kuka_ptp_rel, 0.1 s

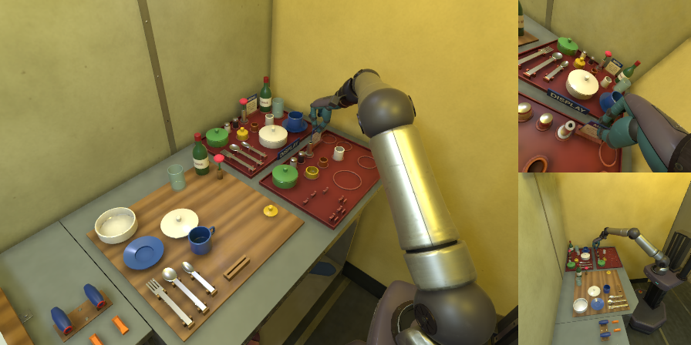R joints 50 56 -33 58 68 58 -71, 441 -573 80, 7 4 -100, 92 -39 5, 0, tips 14 37 124, 23 50 125, 6 52 124, -10 43 55, -22 42 51. Torso joints 588. Base. Camera 256 357 707, 29 -69 -67, -92 -40 1

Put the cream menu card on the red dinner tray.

SET_thumb({thumb_x 0.1, thumb_y -4.2, thumb_z 1.0})
SET_index({index_x 0.2, index_y 2.0, index_z 0.0})
SET_middle({middle_x 0.1, middle_y 2.0, middle_z 0.9})
